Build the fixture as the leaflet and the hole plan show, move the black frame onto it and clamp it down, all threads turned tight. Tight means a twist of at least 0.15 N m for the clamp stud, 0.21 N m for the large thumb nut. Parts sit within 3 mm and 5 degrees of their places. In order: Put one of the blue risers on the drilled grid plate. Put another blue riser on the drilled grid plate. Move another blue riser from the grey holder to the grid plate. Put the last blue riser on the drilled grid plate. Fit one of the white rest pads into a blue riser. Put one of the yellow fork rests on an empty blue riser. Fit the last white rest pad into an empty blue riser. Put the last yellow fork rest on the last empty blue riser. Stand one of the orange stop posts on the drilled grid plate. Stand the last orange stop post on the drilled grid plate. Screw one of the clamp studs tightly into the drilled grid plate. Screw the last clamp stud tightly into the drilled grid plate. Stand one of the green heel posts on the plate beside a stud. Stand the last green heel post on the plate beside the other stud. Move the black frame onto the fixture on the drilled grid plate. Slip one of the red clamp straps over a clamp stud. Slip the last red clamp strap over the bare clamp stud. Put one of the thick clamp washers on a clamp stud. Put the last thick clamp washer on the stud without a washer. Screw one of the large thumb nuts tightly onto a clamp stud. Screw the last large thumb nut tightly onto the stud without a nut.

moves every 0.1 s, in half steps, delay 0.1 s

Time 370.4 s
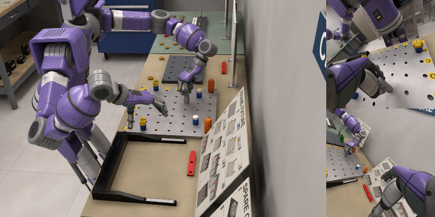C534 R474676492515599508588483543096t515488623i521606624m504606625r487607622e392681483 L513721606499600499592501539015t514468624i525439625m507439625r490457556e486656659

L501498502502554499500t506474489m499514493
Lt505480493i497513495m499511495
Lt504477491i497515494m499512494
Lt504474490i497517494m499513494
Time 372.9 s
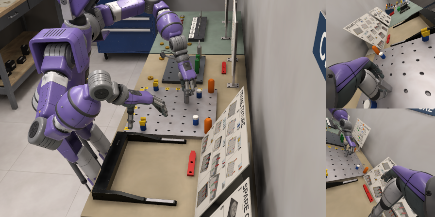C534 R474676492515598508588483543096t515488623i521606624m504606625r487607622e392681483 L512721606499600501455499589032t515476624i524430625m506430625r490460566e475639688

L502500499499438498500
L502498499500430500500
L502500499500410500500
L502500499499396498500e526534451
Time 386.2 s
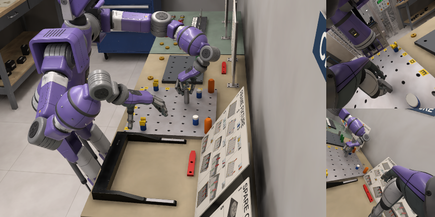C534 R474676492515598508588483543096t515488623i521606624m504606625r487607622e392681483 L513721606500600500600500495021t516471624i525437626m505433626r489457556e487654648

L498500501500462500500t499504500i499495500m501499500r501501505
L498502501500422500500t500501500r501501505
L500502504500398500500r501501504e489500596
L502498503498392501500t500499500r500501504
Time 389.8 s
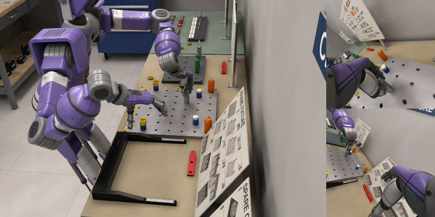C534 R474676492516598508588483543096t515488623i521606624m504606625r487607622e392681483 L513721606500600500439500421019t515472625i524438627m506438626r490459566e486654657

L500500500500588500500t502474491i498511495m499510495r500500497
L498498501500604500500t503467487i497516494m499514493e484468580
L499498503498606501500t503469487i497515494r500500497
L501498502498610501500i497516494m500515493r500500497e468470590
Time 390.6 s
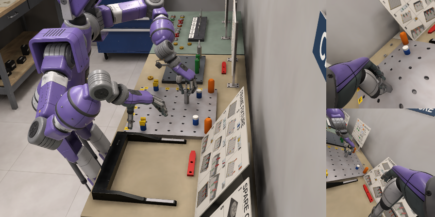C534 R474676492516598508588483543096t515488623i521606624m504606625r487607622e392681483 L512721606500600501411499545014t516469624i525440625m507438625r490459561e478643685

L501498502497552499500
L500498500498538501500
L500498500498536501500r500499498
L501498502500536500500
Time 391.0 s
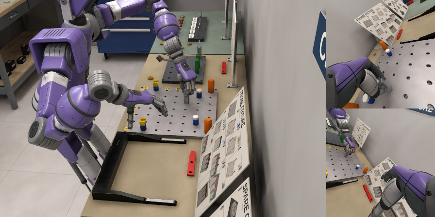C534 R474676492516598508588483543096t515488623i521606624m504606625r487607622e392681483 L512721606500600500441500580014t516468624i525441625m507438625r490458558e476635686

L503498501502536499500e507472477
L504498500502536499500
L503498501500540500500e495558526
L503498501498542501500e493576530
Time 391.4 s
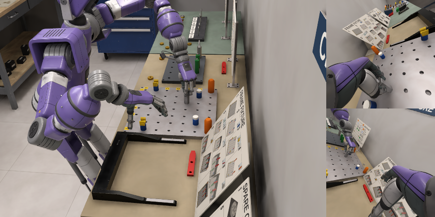C534 R474676492516598508588483543096t515488623i521606624m504606625r487607622e392681483 L512721606500600501464500593014t516469624i525441625m507438625r490458556e477631683

L503498501500542500500e496570517
L502498499500544500500e500562504
L503498501500564500500
L503498501500590500500
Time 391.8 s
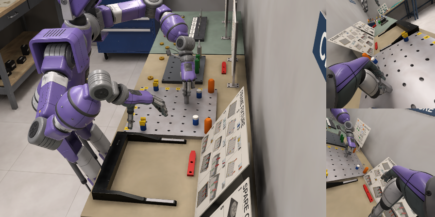C534 R474676492516598508588483543096t515488623i521606624m504606625r487607622e392681483 L512721606500600500496500600014t516469624i525441625m507438625r490458556e476646687

L503498498500604500500
L502498499500608500500
L502498499501610502500e533512393
L502498499503610501500
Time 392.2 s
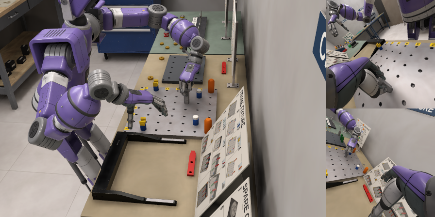C534 R474676492516598508588483543096t515488623i521606624m504606625r487607622e392681482 L513721606501600499563500577015t518469624i525440626m507439625r490458556e482655674

L500498500502612499500t496470487i496517493r500499500e520494387
L498498501502608499500
L499498503503574501500t490471487i496519492m499511494
L500498504503530501500t487471487i496521492m500509495
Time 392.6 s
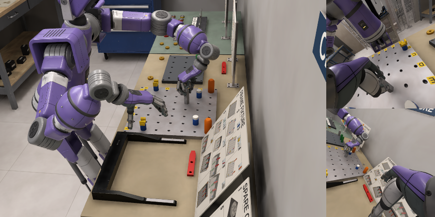C534 R474676492515599508588483543096t515488623i521606624m504606625r487607622e392681482 L513721605500600498600500508014t526468624i525437626m506442624r490457556e487655651

hold
Li496522491m500506496
Lt492475490i497519493m500505497
L501498509t496489497i499508498m500502499
Lt501500500i501500500m501500500
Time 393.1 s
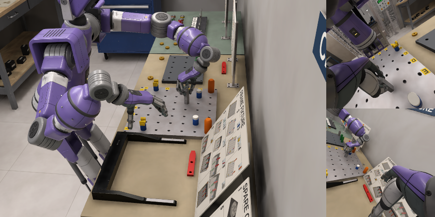C534 R474676492515598508588483543096t515488623i521606624m504606625r487607622e392681483 L513721605500600499600500495014t522468624i525436626m505443624r490457556e487655648

Lt501501500i500499500m500499500
Lt500502500i500499500m500498500
Lt500502500i499498500m500497500
Lt499504500i499496500m500494500
L500500507503496501500t496506500i499494499m501489501r500502504
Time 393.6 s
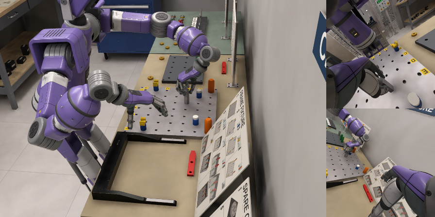C534 R474676492516598508588483543096t515488623i521606624m504606625r487607622e392681483 L513721605500600499600500495019t522471624i525433627m505441624r490457556e487655648

L501500506503490501500t495505500i500497499m501488501r500503506
L500502504502464499500t495503500m502490501r500503507e501496528
L498502501500432500500t496501500i500501499m501497500r500501506
L498500501500414500500m500501500r500500504
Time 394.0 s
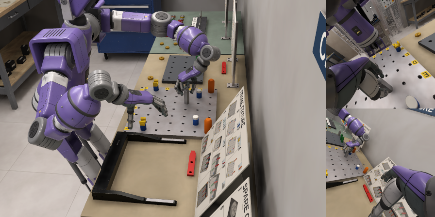C534 R474676492515598508588483543096t515488623i521606624m504606625r487607622e392681483 L513721606500600500600500508032t518476624i524429626m506429625r490460562e487654651

L501500502500410500500m499503500e486496588
L501498502498406501500r500500501
L498498501497406499500
L497500499497406499500e470484589
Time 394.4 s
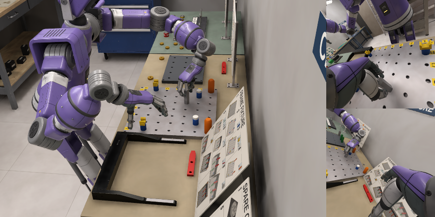C534 R474676492516598508588483543096t515488623i521606624m504606625r487607622e392681483 L513721606500600501575499566032t516476624i524430625m506430625r490460565e484654668

L498500501498408501500
L500498500498408501500i500501500
L497500499497414499500e477460547
L497498499497440499500
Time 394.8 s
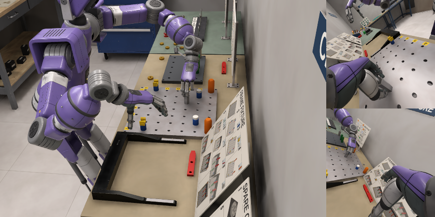C534 R474676492516598508588483543096t515488623i521606624m504606625r487607622e392681483 L513722606500600501515499599032t516476624i524430625m506430625r490460566e478650684

L497496499497474499500
hold
hold
Lm500501500
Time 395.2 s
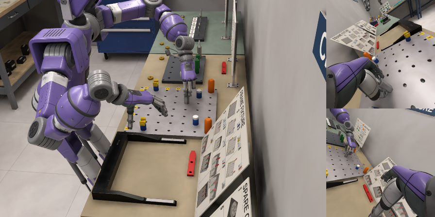C534 R474676492515598508588483543096t515488623i521606624m504606625r487607622e392681483 L513721606500600500488500599031t516476624i524431625m506430625r490460566e476644688

Lt499496500i500504500m500505500
hold
L500500500500502500500t500496500m500505500
L500500500500506500500t500496500i500504500m500505500
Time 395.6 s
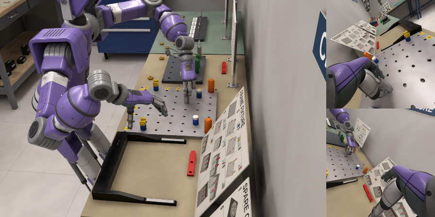C534 R474676492516598508588483543096t515488623i521606624m504606625r487607622e392681483 L513721606500600500488500599024t515473624i524434625m506435625r490460566e476644688

L502500499500512500500i500504500m500505500
L502500499500524500500t500496500m500505500
L500500500500532500500t500501500i500499500m500501500
L500500500501536502500t501488497i499505499m500505498r500500499
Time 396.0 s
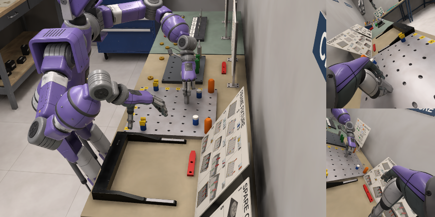C534 R474676492516598508588483543096t515488623i521606624m504606625r487607622e392681483 L513721606500600500502500600019t515471625i524437625m506438626r490460566e476647687

L499500498501538502500t502477492i498511496m500510495r500500497
L497500499500536500500
L497500499500536500500i498512496m500510495r500500497
L497500499500536500500t501476492i498514496m500511495r500500497e514506473
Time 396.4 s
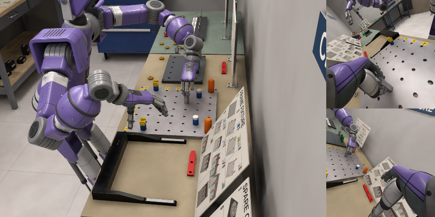C534 R474676492515599508588483543096t515488623i521606624m504606625r487607622e392681483 L513721606500600500529500596015t517468624i524437625m506440625r490460563e478651683

L496500500500538500500t500474490i498516495m500512494
L496500500501538502500t498471488i498517494m500513494r500500497
L494500501501538502500i498518493r500499497
L492500502503538501500t495471487m499511494
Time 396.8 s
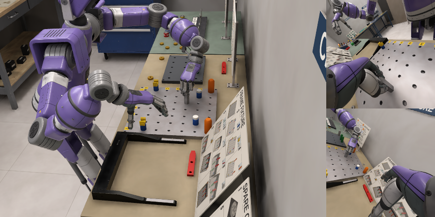C534 R474676492515599508588483543096t515488623i521606624m504606625r487607622e392681482 L514721605500600499553501585014t522468624i524436626m506443625r490460560e481653677

L493500504503540501500t493471487r500499498
L493500504503542501500e511498460
L495500503500540500500t490473488m501509495r500499498e510496463
L494498501501524502500
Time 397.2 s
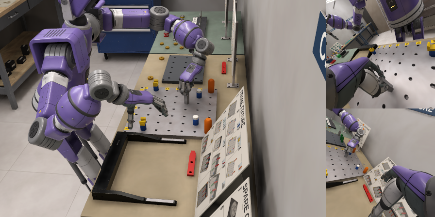C534 R474676492515599508588483543096t515488623i521606624m504606625r487607622e392681482 L514721606500600499575500566010t524466623i525436625m504444624r490459557e484654669

L492498502503510501500t487474488i496519493r500499499
hold
L493498504t485474488i496518493m501507496r500499500
Lt492480493i496514496m501505497
Lt495493498i499505499m501502499
Lt500501500i500499500m500499500r500501500
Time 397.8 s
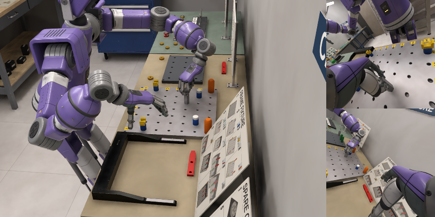C534 R474676492515599508588483543096t515488623i521606624m504606625r487607622e392681483 L514721605500600499580500561010t525466623i525436626m504445624r490457556e485654666

Lt500502500
Lt499502500i500498500m500497500
Lt499502500i500498500m500496500
Lt497505500i500494500m500490501r500500501
Lt493513501i499490500m500480501r500501505
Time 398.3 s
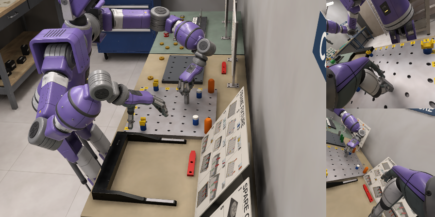C534 R474676492515599508588483543096t515488623i521606624m504606625r487607622e392681483 L514721605500600499580500560015t526469623i526434626m504445624r490458556e485654666

Lt492510501i499493500m501477501r500502506
Lt493507501i498497500m503487501r500502506
Lm502498501r500501505
Lt498500500i499501500m501503501r500500504
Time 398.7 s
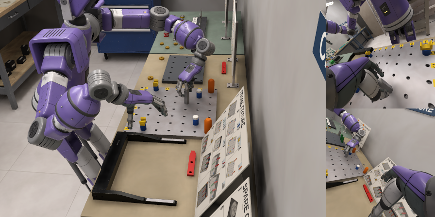C534 R474676492516598508588483543096t515488623i521606624m504606625r487607622e392681483 L513721606500600500580500560041t518479624i525425626m505423625r490460562e485654666

Lt498500500
Lt499500500m500502500
hold
hold
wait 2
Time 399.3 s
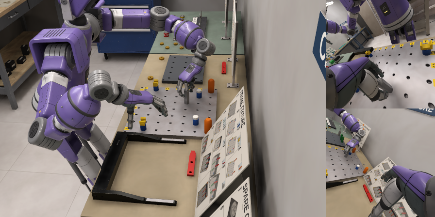C534 R474676492515598508588483543096t515488623i521606624m504606625r487607622e392681483 L513721606500600500580500560039t515480625i524426626m506427626r490460566e485654666

L500496500
L500480500
L500464500500498500500
L500454500500492500500
L501448502500486500500
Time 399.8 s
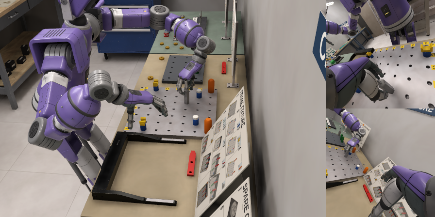C534 R474676492516598508588483543096t515488623i521606624m504606625r487607622e392681483 L513717606500600500580500560039t515480625i524426626m506427626r490460566e485652667

L502440508500476500500e490466534
L503436517500466500500e486460546
L505452532500462500500
L509478546498462501500
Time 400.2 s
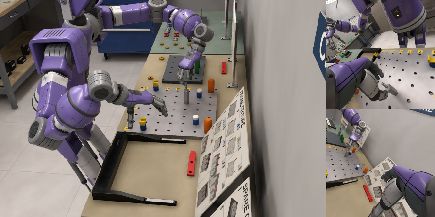C534 R474676492516598508588483543096t515488623i521606624m504606625r487607622e392681483 L513704608501600500568499574039t515480625i524426626m506427626r490460566e482645675

L514490562498462501500
L516496572500462500500
L516500579500462500500e460494565
L515500578500462500500e460492557
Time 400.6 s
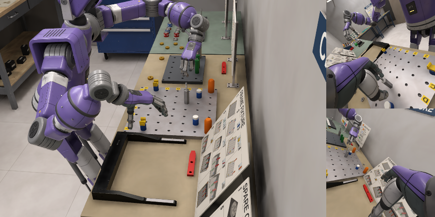C534 R474676492516598508588483543096t515488623i521606624m504606625r487607622e392681483 L516701620500600500544500590039t515480625i524426626m506427626r490460566e476643689

L516500577500462500500e458496554
L518500578500462500500e457500552
L516498577500462500500e458500547
L516498577501462502500e457500541
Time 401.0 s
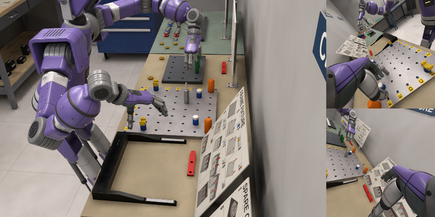C534 R474676492515598508588483543096t515488623i521606624m504606625r487607622e392681483 L519701637500600500516500599039t515480625i524426626m506427626r490460566e466642701

L516498577500462500500e459498537
L516502577500462500500
L515502578500462500500
L516494577502462499500
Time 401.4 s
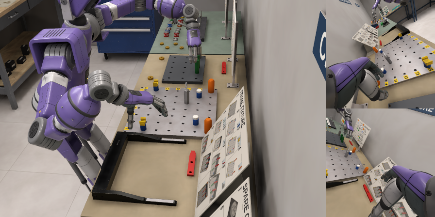C534 R474676492515599508588483543096t515488623i521606624m504606625r487607622e392681483 L523701654500600500487500599039t515480625i524426626m506427626r490460566e457643709

L516500577502462499500
L517500574500462500500
L515500575500462500500
L516500577500462500500
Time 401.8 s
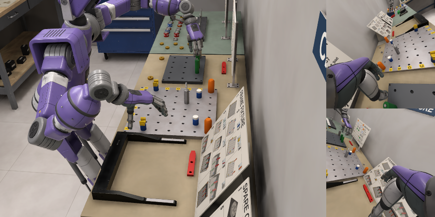C534 R474676492516598508588483543096t515488623i521606624m504606625r487607622e392681482 L526700671500600500459500591039t515480625i524426626m506427626r490460566e449643714

L518500578500462500500
L516498577500462500500e478494511
L516498577502462499500
L516498577502462499500
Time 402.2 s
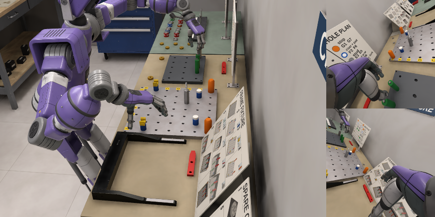C534 R474676492516598508588483543096t515488623i521606624m504606625r487607622e392681483 L530700688500600499434500575039t515480625i524426626m506427626r490460566e444643717

L515502575500462500500
L516500577500462500500
L516498577502462499500
L516498577502462499500
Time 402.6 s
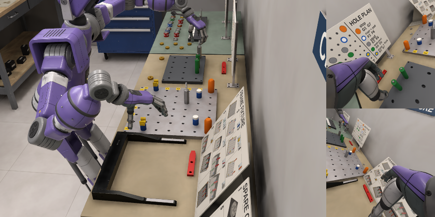C534 R474676492516598508588483543096t515488623i521606624m504606625r487607622e392681483 L533700705500600499415500553039t515480625i524426626m506427626r490460566e441644719

L515500575500464500500
L516502572500464500500
L513514555503468501500
L508526533503474501500
